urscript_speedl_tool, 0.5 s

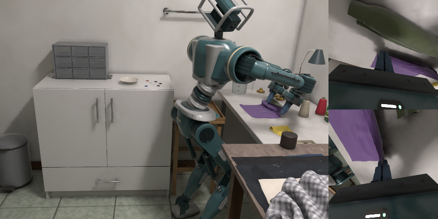R 734 618 1679, -42 91 -3, 90 42 7, 2. L 717 621 1899, -42 91 -3, 23 7 -97, 1. Base. Camera 1416, 1 35 94, 100 -4 0

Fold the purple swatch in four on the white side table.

speedl(in_tool([-0.001, 0.017, 0.010, 0.03, -0.01, 0.00]), a=5) # right
rq_move(252) # right
speedl(in_tool([0.016, 0.003, 0.009, 0.01, -0.03, 0.01]), a=5) # left
rq_move(255) # left
set_base([0.000, 0.000, 0.000])
